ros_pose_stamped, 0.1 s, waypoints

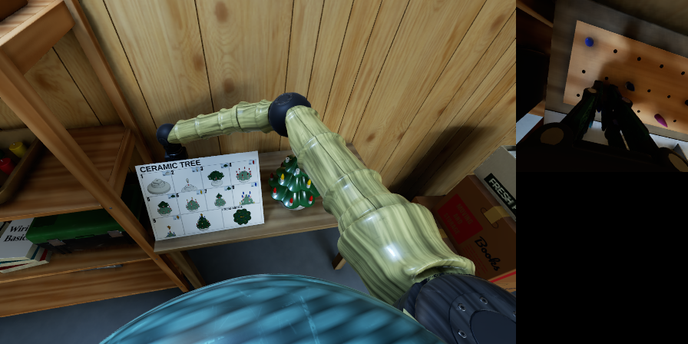R 859 74 52, 0 0 -100, -17 -99 0, 11. Base. Head -19 49. Camera 125 -25 846, 62 -21 -76, -32 -95 0
pose: {position: {x: 0.8589, y: 0.0735, z: 0.0523}, orientation: {x: -0.996, y: 0.084, z: -0.002, w: 0.001}}
gripper: {position: 0.0106}
base: {forward: 0.0000, left: 0.0000, turn_left: 0.000}
head: {pan: -0.328, tilt: 0.861}

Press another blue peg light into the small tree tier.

pose: {position: {x: 0.8542, y: 0.0563, z: 0.1023}, orientation: {x: -0.996, y: 0.087, z: 0.002, w: 0.000}}
gripper: {position: 0.0000}
base: {forward: 0.0001, left: 0.0000, turn_left: 0.000}
head: {pan: -0.325, tilt: 0.860}
